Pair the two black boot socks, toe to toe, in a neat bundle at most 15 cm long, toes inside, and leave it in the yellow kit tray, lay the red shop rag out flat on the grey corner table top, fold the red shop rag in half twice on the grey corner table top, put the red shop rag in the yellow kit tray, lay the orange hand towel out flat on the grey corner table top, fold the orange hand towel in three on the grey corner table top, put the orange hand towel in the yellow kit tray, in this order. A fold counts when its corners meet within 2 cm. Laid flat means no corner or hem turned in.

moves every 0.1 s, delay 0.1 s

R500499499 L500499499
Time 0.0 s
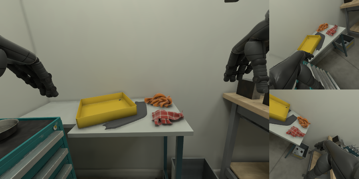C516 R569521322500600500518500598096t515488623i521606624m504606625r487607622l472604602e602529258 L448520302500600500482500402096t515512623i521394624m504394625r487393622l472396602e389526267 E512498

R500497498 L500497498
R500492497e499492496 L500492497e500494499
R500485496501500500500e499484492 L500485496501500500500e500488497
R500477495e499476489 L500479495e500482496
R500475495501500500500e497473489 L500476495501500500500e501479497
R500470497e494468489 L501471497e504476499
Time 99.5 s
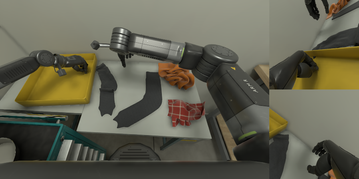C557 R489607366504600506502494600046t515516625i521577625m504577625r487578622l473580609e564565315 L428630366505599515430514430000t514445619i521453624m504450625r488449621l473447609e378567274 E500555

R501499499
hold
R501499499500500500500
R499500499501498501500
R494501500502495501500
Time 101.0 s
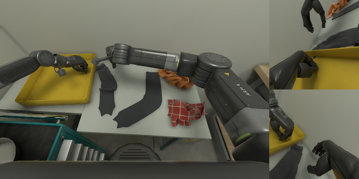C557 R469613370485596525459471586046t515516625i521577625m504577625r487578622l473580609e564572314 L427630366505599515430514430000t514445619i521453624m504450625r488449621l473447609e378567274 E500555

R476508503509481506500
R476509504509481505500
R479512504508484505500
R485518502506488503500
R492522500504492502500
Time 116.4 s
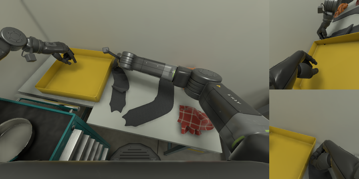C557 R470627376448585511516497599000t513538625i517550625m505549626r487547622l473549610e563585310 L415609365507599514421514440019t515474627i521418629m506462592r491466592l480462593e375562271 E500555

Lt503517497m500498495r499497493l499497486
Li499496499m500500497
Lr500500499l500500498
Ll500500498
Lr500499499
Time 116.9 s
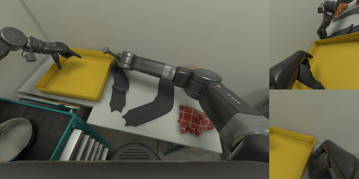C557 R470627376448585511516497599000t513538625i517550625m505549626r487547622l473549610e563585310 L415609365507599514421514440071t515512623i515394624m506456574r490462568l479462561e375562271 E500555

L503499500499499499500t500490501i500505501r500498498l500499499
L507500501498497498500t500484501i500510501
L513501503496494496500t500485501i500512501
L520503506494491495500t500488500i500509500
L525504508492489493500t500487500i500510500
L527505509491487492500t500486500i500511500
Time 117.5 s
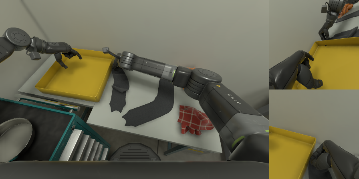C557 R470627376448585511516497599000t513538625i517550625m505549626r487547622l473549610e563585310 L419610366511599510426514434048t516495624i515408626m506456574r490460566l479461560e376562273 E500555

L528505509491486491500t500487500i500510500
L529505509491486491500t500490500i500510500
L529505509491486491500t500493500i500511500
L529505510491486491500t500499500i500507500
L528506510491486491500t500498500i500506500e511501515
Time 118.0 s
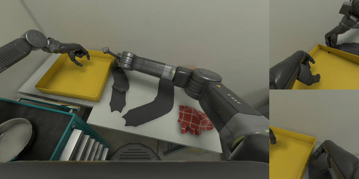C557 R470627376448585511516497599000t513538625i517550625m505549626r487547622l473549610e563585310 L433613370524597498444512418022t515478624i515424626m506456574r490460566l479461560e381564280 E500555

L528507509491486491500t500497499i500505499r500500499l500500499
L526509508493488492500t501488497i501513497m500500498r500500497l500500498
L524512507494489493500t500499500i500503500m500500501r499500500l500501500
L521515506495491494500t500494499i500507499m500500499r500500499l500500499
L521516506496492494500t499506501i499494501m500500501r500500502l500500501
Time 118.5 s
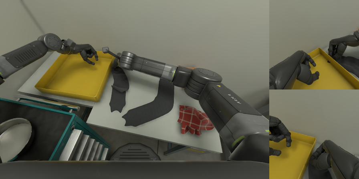C557 R470627376448585511516497599000t513538625i517550625m505549626r487547622l473549610e563584310 L445617375539592492465507407008t516470623i516437624m506457573r490460565l479461559e386566286 E500555

L519516506497492494500t499504501r500500501
L519516505498493495500
L516513504498494496500
L513509503499495497500
L508505501499497498500
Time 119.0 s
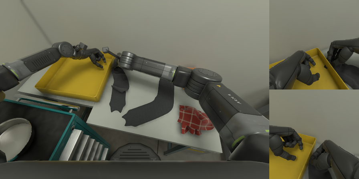C557 R470627376448585511516497599000t513538625i517550625m505549626r487547622l473549610e563584310 L454625378548588492477504403017t515475624i515431625m506456574r490460566l478461560e390570290 E500555

L504502500
hold
hold
hold
L503500498
L505502496500499500500
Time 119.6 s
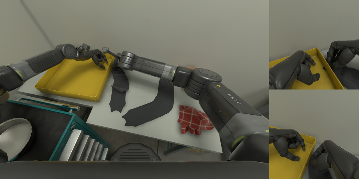C557 R470627376448585511516497599000t513538625i517550625m505549626r487547622l473549610e563584310 L456627379550587493479504402017t515476624i515431625m506456574r490460566l478461560e391571291 E500555

L508504494499499500500
L510505494
L510505494499499500500
L510504495e503497504
L509502496e503496504
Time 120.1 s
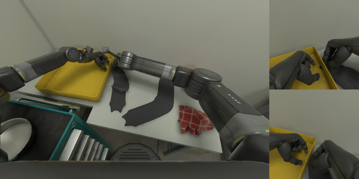C557 R470627376448585511516497599000t513538625i517550625m505549626r487547622l473549610e563584310 L460630377550586492481502402017t515476624i515431625m506456574r490460566l478461560e392571291 E500555

L508500497e503497504
L507501497e502500502
L506501498e502501502
L504501498500500501500t500501500e502502501
hold
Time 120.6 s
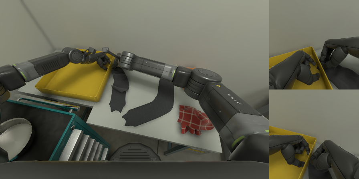C557 R470627376448585511516497599000t513538625i517550625m505549626r487547622l473549610e563584310 L462630376550586492481502402016t515475624i515431625m506456574r490460566l478461560e392570292 E500555

hold
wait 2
L503501499t500496500i500504500
L504501500
L504502500i500504500
L503502500t499496500i500504500
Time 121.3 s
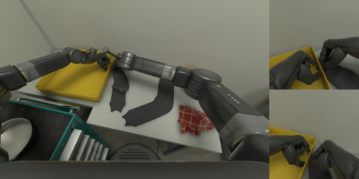C557 R470628376448585511516497599000t513538625i517550625m505549626r487547622l473549610e563585310 L463630376549587492481502402013t516473624i515433625m506457574r490460566l478461560e393571292 E500555

Li500504500
Lt499496500i500504500
Lt499496500i500504500
Li500504500
Lt499495500i501505500
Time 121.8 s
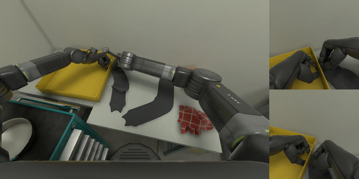C557 R470628376448585511516497599000t513538625i517550625m505549626r487547622l473549610e562585310 L464630377549587492481502402007t516470624i516439625m506457574r490460566l478461560e393571293 E500555

Lt499495500i501505500
Lt498494500i500505500
Lt498494499i500505500
Lt498493500i500505500
Lt498493499i501506499
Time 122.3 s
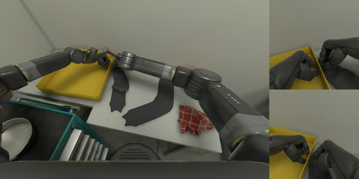C557 R470628376448585511516497599000t513538625i517550625m505549626r487547622l473549610e562585310 L464630377549587492481502402000t517465625i516446626m506457574r490460566l478461560e393571293 E500555

Lt498494499i501506498
L501502499t498492499
hold
hold
L501501499t498493498
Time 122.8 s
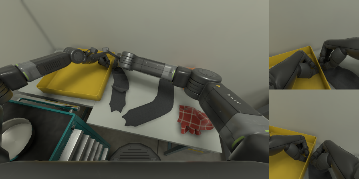C557 R470627376448585511516497599000t513538625i517550625m505549626r487547622l473549610e562585310 L464630377550586492481502402000t517460626i517449625m506457574r490460566l478461560e393571293 E500555

R501498499 L501500499
R501496499 L501497499
R501495499 L501495499t499495498i500502499
R501494499 L500493499t500490496i501508497m500500499r500500498l501500499
R502495499 L500492499t501487495i502511496m500500497r500500497l501500497
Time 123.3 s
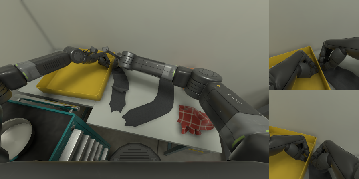C557 R470627376448585511516497599000t513538625i517550625m505549626r487547622l473549610e563584310 L464630376549587492481502402000t515458625i516447626m506457574r490460566l478461560e393570292 E500555

R502494499 L500492499t500492497i501508497
R502495499 L501492499t500491497i501509497m500500497r500500497l501500497
R501494499 L501492499t501489496i502511496m500500497r500500497l501500498
R502495499 L501492499t501487496i502512496m500500497l500500498
R501495499 L501493499t501486495i502513495m500500497r500500497l500500498
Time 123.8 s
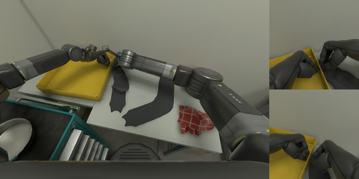C557 R471625376448585511516497599000t513538625i517550625m505549626r487547622l473549610e563584310 L463626376549587492481502402000t515458625i516448626m506456569r490460561l479461556e393569292 E500555

R501496498 L501494499t501485494i502515494m500500497l500500498
R501496498 Lm500500497r500499497l500499498
Lt502485494i503515494m500500497l500499498
R501498499 Lm500500497r500499498
Lm500499498r500499499l500499499
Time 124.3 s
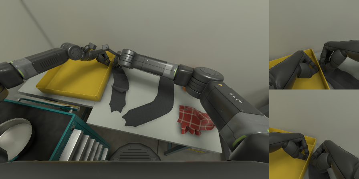C557 R471624376448585511516497599000t513538625i517550625m505549626r487547622l473549610e564583310 L463625377549587492481502402000t515457624i518448626m506456564r490459557l478460552e392568292 E500555

Lr500499499l500499499
Lt501485494m500499499r500499499l500499499
R501497499 L501498499r499499499
R501496499 L501497499r499499499
R501494499 L501495499r499498499
R501494499 L501494499
R501493499 L501493499r500499500
R501493499 L501493499
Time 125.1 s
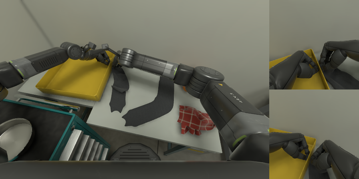C557 R471623376448585511516497599000t513538625i517550625m505549626r487547622l473549610e564583310 L463624377549587492481502402000t515457624i518448626m506455563r489457556l478458551e392568292 E500555

R501493499 L501493499
R501493499 L501494499
R501494499 L501494498
R501495499
L501497499
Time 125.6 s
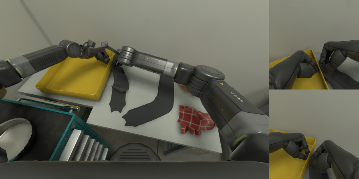C557 R470621376448585511516497599000t513538625i517550625m505549626r487547622l473549610e564582311 L463622377549587492481502402000t515457624i518448626m506455563r490457556l478458551e392567292 E500555

R501497499
L501498499
hold
hold
hold
R501500499 L498496499
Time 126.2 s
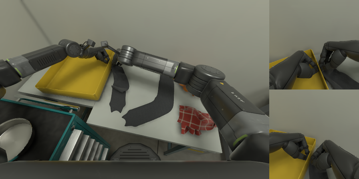C557 R470620376448585511516497599000t513538625i517550625m505549626r487547622l473549610e564582311 L463621377549587492481502402000t515457624i518448626m506455563r490457556l478458551e392567292 E500555

R501502499501500501500e500500500 L496494500
R501506499501500502500e501502499 L491489501
R501508499501500503500 L488486500500502501500
R501510498500500503500 L486483497501506503500
R501510498500500504500 L485483492502510504500
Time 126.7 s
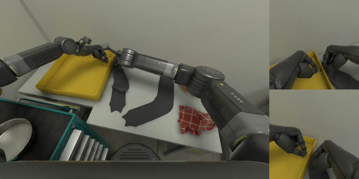C557 R470623376446583512516496599000t513538625i517550625m505549626r487547622l473549610e564583310 L459617377548587491479502402000t515457624i518448626m506455563r490457556l478458551e390566291 E500555

R502508499 L484484488504514506500
R502507499501500503500 L484484485504517508500
L485485483504519509500
R501501499 L485484483504519509500e493490494
L485485483504519509500
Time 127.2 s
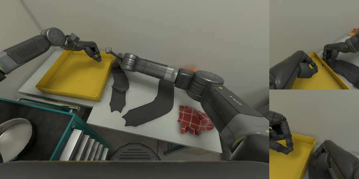C557 R470627376442581512516496599000t513538625i517550625m505549626r487547622l473549610e565586309 L451611371535593486456503410000t515457624i518448626m506455563r490457556l478458551e387563288 E500555

L484484483504519509500
R501499499 L485486483504518508500
L486487485504517507500
L490489488503513506500
L494492491501509505500
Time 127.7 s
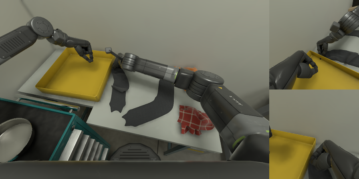C557 R470627376442581512516496599000t513538625i517550625m505549626r487547622l473549610e565586309 L443604364518597485431502427000t515457624i518448626m506455563r490457556l478458551e384559285 E500555

L497495495500505503500
L499497497500502501500
hold
L501499499
hold
Lt501487495i500511496m500500501
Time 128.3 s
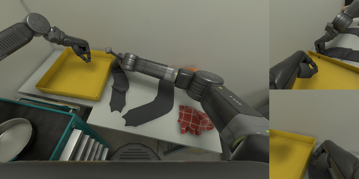C557 R470627376442581512516496599000t513538625i517550625m505549626r487547622l473549610e565586309 L441603362514598485427500432000t515457624i518448626m506455563r490457556l478458551e383558284 E500555

Lt500501500i499495501m500503512r500501502
Lt499523503i499476503m499496537r500507523l503507510
Lt497545501i501456501m497462558r498485556l503502538
Lt501541501i504454497m498444549r497445562l498472555
Lt501534496i504470495m499449524r497432540l488435541
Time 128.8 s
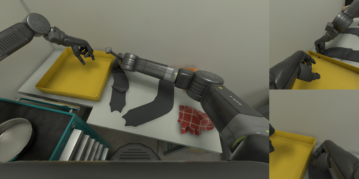C557 R470627376442581512516496599000t513538625i517550625m505549626r487547622l473549610e565586309 L441603362514598485427500432045t513487627i517414629m504439614r489458598l483465576e383558284 E500555

Lt502518496r499450510l491437514
Lm500485499r501482499l497462494
Lr501493499l501487494
hold
Lm500499500
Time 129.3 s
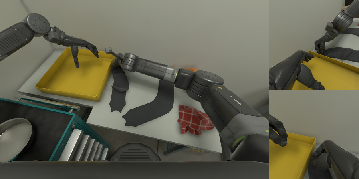C557 R470627376442581512516496599000t513538625i517550625m505549626r487547622l473549610e565586309 L441603362514598485427500432096t515512623i521396625m504394625r488394622l472397603e383558284 E500555

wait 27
L501499496501503501500t500490502i500505501m500505500r500506500l500504502
L501499491501506502500t500484502i500511501m500511500r500511500l500509504
L502499484502511504500t499485501i500510500m500512500r500510499l500510505
L502499479503515506500t499490500i500506499m500512500r500510499l500510503
L502500475504518507500t500491499i500507499m500512500r500511500l499512501
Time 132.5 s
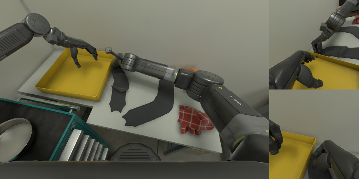C557 R470627376442581512516496599000t513538625i517550625m505549626r487547622l473549610e565586309 L441603359510598485421499439075t515496625i521408626m504405625r488404622l473408608e383558284 E500555

L501500474505519508500t500489500i500510500m500512500r500512500l500512501
L502500473505520508500t500488500i500511500m500512500r500512500l500505500
L502500473504520507500t500496500i500511500m500511500r500512500l500505500e496495495
L503500473504520507500t500498500i500504500m500505500r500505500
L505502474504520507500t500498500i500505500m500504500r500504500
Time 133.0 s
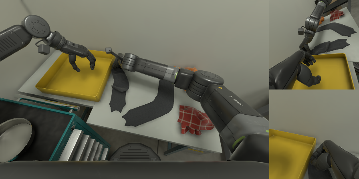C557 R470627376442581512516496599000t513538625i517550625m505549626r487547622l473549610e565586309 L441604347494600492406492466046t515484625i521422626m504424625r488422622l473422609e380558280 E500555

L511505477504520507500t500497500
L517507481504519505500t500498500
L524510485505518504500t501493499i500505499m500502499
L528512487505518504500t500499500i500501500m500499500
L529512488505518504500m500499500
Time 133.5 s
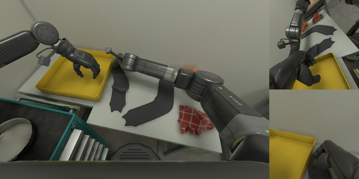C557 R470627376442581512516496599000t513538625i517550625m505549626r487547622l473549610e565586309 L448608338484599504401484496037t515479624i521427625m504427625r488425622l472423609e380558281 E500555

L527511489504516503500
L522508491504513502500
L515506493503509501500
L508502496e503498504
hold
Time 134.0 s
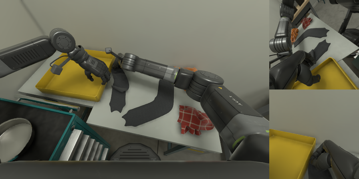C557 R470627376442581512516496599000t514538625i517550625m505549626r487547622l473549610e565586309 L457612335482597514404479516040t515481625i521426626m504425625r488425622l472423609e385560286 E500555

L502498499500500500500
hold
hold
L501503499
L501508499
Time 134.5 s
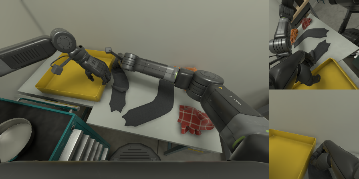C557 R470626376442581512516496599000t514538625i517550625m505549626r487547622l473549610e565586309 L458612335482597514404480517040t515481625i521426626m504425625r488425622l472423609e385559286 E500555

L502514498
L502518498
L503520498
L503520499
L503516499
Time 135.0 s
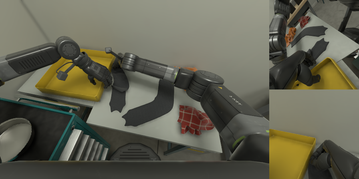C557 R470627376442581512516496599000t514538625i517550625m505549626r487547622l473549610e565586309 L458620335482597514404479517040t515481625i521426626m504425625r488425622l472423609e385562286 E500555

L502513499
hold
hold
L501499499
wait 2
Lt500495500i500506500m500505500r500505500l500505500
hold
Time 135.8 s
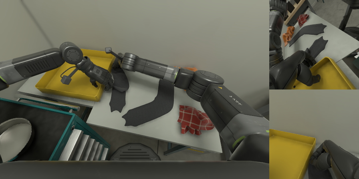C557 R470627376442581512516496599000t514538625i517550625m505549626r487547622l473549610e565586309 L459625335482597514404480517040t515481625i521426626m504425625r488425622l472423609e386564287 E500555

Lt500495500i500506500m500505500r500505500l500505500
Lt500495500i500506500m500505500r500505500l500505500
Lt500495500i500506500m500505500r499505500l500505500
Lt500495500i500506500m500505500r499505500l500505500
Lt500495500i500506500m500505500r500505500l500505500
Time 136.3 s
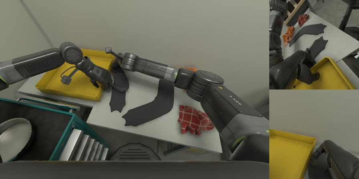C557 R470627376442581512516496599000t514538625i517550625m505549626r487547622l473549610e565586309 L459625335482597514404480517024t515473625i521436626m504433625r488433622l472431609e386564287 E500555

Lt500495500i500506500m500505500r500505500l500505500
Lt500495500i500507500m500505500r500505500l500505500
Lt500495500i500501499m500505500r500505500l500505500
Lt500495500m500505500r500505500l500505500
Lt500495500m500505500r500505500l501505500
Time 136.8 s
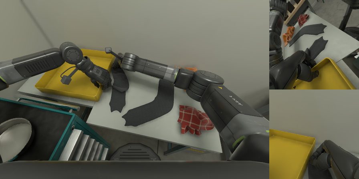C557 R470627376442581512516496599000t514538625i517550625m505549626r487547622l473549610e565586309 L459625335482597514404480517009t515466625i521443626m504441625r487440622l472439609e386564287 E500555

Lt500495500m500505500r500505500l501505500
Lt499495500m500500499r500505500l500505500
Lt500494498i500502500m500502499l500503500
Lt502483493i500508497m500505497r501503499l500501500
Lt503473486i500513494m501508496r501505498
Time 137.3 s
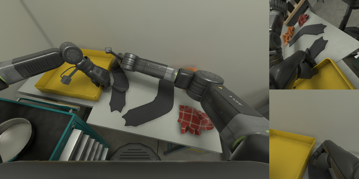C557 R470627376442581512516496599000t514538625i517550625m505549626r487547622l473549610e565586309 L459625335482597514404480517002t515460625i521442625m504444625r487446622l472447609e386564287 E500555

Lt503472485i499513494m501509495r501506497
Lm501509496
Lt503473486i499511496
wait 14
R501494499 L500494499500500499500
R500489499 L499489499500500497500
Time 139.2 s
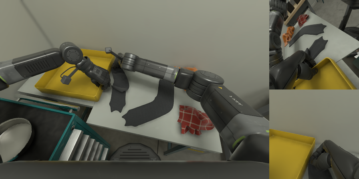C557 R470627376442581512516496599000t514538625i517550625m505549626r487547622l473549610e565586309 L459625335482597514404480517000t515458624i520446624m505445625r487447622l472447609e386564287 E500555

R500480499 L498480500499500495500
R500474499e501486505 L497474500498499492500
R500469499e500483507 L497469500498499491500
R499468499e500484506 L496467499498499490500
R498467499e499484506 L496467499498500490500t503474487m500510495
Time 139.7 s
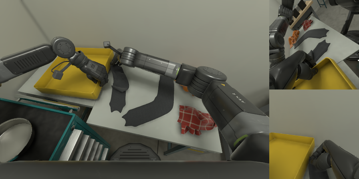C557 R470617376442581513516496599000t514538625i517550625m505549626r487547622l473549610e566581311 L458615335493599512402491518000t515458624i520445624m505445625r487447622l472446609e382562283 E500555

R498466500e498483506 L495467500498500490500
R497466500e496482506 L495468501498500490500
R497466500e495483506 L494468501498499489500
R497467500e495483505 L494469501498499489500
R496467499e494483505 L494469500498499489500
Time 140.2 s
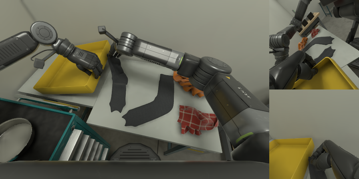C557 R468603376442581512516496599000t514538625i517550625m505549626r487547622l473549610e565574313 L456602335509599509402507518000t516458624i520445624m504446625r487447621l472446609e380560279 E500555

R495466500e493482504 L494469500498500490500
R495467500e491482504 L493470500498500489500
R494467501e489481504 L491470501498500489500
R492468501 L490471501498499489500
R491468500 L489471501498500489500
